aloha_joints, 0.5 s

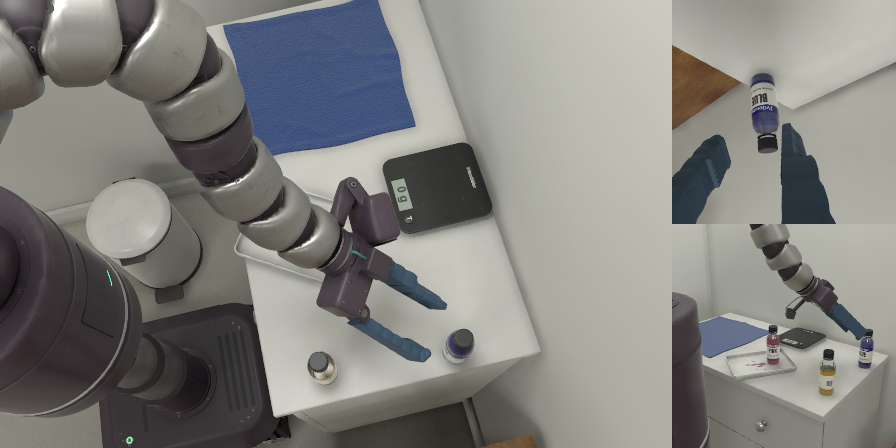R joints 6 16 -14 32 29 -12 23, 626 -145 136, 62 -37 -69, 52 85 0, 62. Torso joints 443. Camera 500 -338 1041, 2 37 -93, 97 -22 -7
[0.108, 0.285, -0.241, 0.565, 0.506, -0.215, 0.404, 0.53, 0.443]

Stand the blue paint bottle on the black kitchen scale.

[0.282, 0.357, -0.309, 0.494, 0.579, -0.206, 0.322, 0.53, 0.443]
